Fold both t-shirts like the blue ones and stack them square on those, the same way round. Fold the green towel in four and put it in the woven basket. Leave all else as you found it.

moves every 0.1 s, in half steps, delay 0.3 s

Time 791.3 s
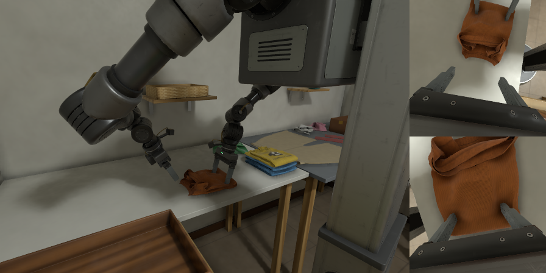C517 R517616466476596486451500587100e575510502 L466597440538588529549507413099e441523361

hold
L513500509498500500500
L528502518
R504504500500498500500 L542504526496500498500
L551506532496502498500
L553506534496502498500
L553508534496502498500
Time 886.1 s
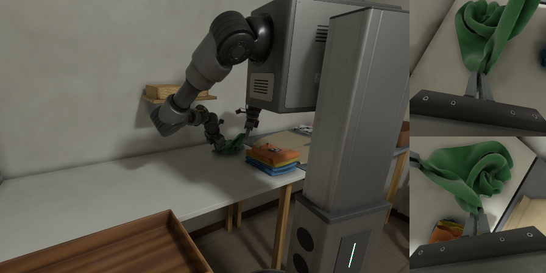C517 R560593546486596525526479594006e628508530 L517604531518582554566531431007e462544444

R499484494512464499500e519482506 L500468476503508514500e487482507
R499486494510466499500e521482506 L500468480503510516500e489482511
R500486496510466499500e523484506 L500468480501510516500
R502488496510466499500 L500466482501508514500
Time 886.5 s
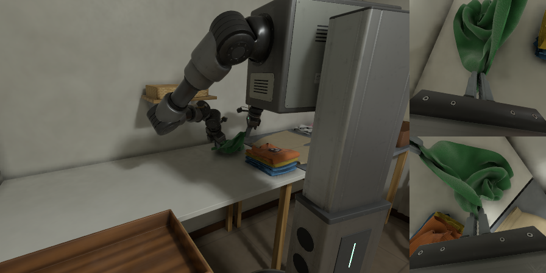C517 R560590545479594529502471596006e632506532 L517598527513583555558539428007e460542444

R502488496512464501500 L502462482501508514500
R499488494512466501500 L503464484503508514500
R499492494508472499500 L503470488503506512500
R500494496506480499500 L501478492501504508500
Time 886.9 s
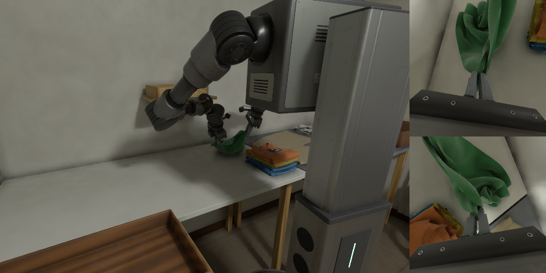C517 R560587544473592530480464591006e637503533 L517591522508583556549545426007e459538447

hold
R500498500502496500500 L500496500
hold
hold
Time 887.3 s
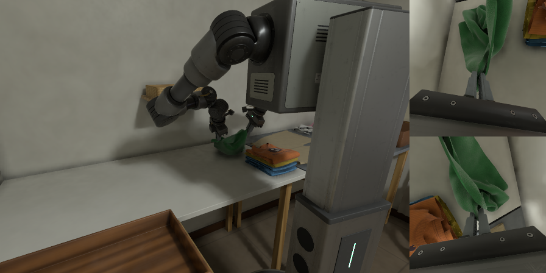C517 R559586543468590530464459584006e640502533 L517585520504582557543550425006e459536451

hold
hold
hold
hold
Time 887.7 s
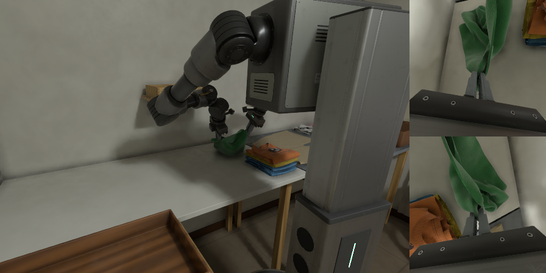C517 R559586543468590530464459584006e640502533 L517585520504582556543550424006e459536451

R500498498
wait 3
B500500501
B499500511
B496500528
R498500498 L498500496 B493500546
B491500558
R496498494 L496498494 B491500563
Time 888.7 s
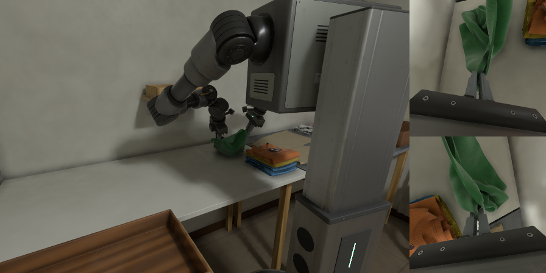C517 R557585542467590529462459583006e636502534 L515585519503582556544550425006e458536446

B492500558
B494500545
B496500527
R504500504 L504500504 B496500513
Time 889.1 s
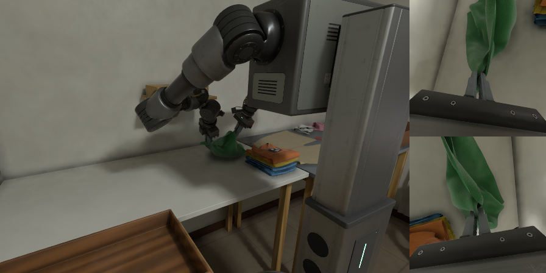C517 R536585532463590524449459576006e614502538 L498585502494582556555550433006e454536421

B488500517
B477499535
R499496494 B467498553
R497492488502498500500 L499494486 B462498562
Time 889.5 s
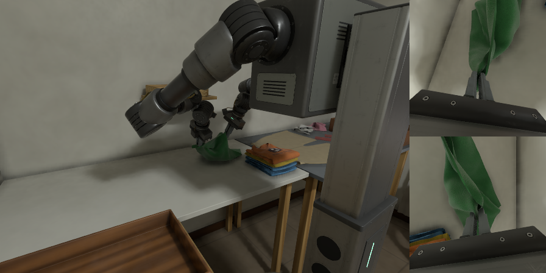C517 R527586527461590521444459572006e607502537 L492585494490582556560550437006e454536411

B461498560
B467498551
B477499536
R503504508 L501504510 B490500516
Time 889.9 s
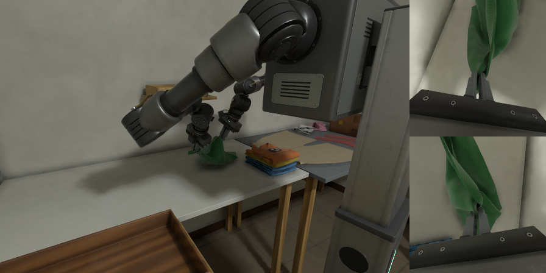C517 R517585505458590515433459562006e593502527 L487585467482582554569550447006e463536377

R501504508 L499504510
L497504508498500500500
hold
R502498496500500500500
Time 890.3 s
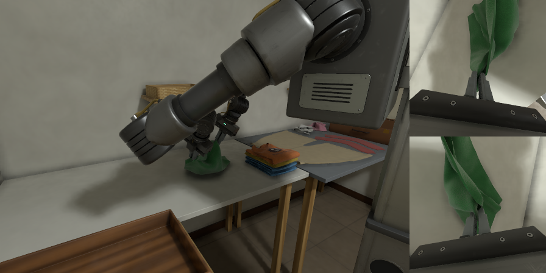C517 R513585492457590511428459556006e588502522 L486585452477582552573550454006e468536364

R504496496
hold
hold
hold
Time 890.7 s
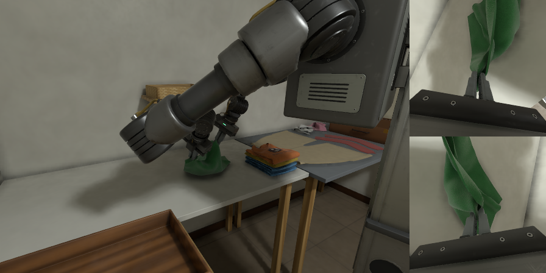C517 R513585493457590511428459556006e588502522 L486585453477583551573550453006e468536365

R500500500
hold
R502496498 L500496498
R500486500e500486500 L500486500e500486500
